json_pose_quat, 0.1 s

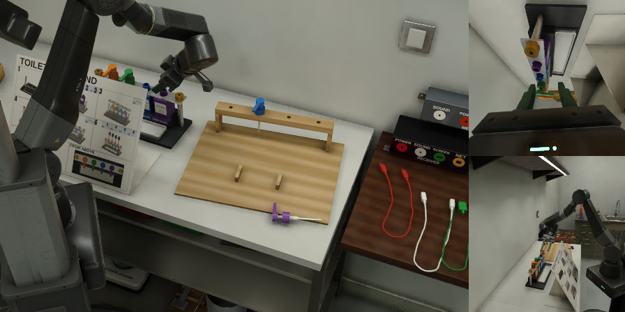R 414 -366 1032, 53 45 -72, -78 60 -19, 45. Base. Camera -1065 -189 2095, 71 -19 -67, -25 -97 1
{"arm": {"position": [0.414, -0.366, 1.032], "rotation": [0.366, -0.439, 0.817, 0.079], "gripper": 0.045}, "base": [0.000, 0.000, 0.000]}

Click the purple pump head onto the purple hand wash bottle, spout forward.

{"arm": {"position": [0.356, -0.401, 1.015], "rotation": [0.320, -0.435, 0.841, -0.024]}}
